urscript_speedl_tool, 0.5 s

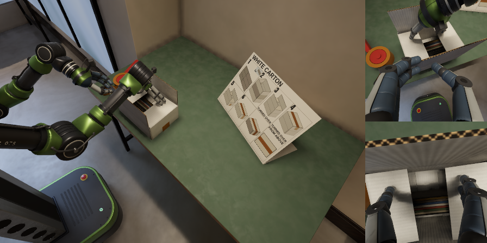R -147 741 701, 26 94 22, 70 -3 -71, 126, tips 0 -75 145, 12 74 147, -12 73 147. L -314 636 638, 63 74 24, 36 0 -93, 20, tips 0 19 145, 12 -18 146, -12 -18 147. Base. Camera 855, 0 81 58, 100 0 0

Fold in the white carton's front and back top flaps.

speedl(in_tool([0.000, 0.000, 0.000, 0.00, 0.00, 0.00]), a=5) # right
rq_move(0) # right
set_thumb([0.000, 0.000, 0.000]) # right
set_index([0.000, 0.000, 0.000]) # right
set_middle([0.000, 0.000, 0.000]) # right
speedl(in_tool([-0.022, -0.004, 0.073, 0.03, 0.30, -0.01]), a=5) # left
rq_move(214) # left
set_thumb([0.000, 0.000, 0.000]) # left
set_index([0.000, 0.000, 0.000]) # left
set_middle([0.000, 0.000, 0.000]) # left
set_base([0.000, 0.000, 0.000])
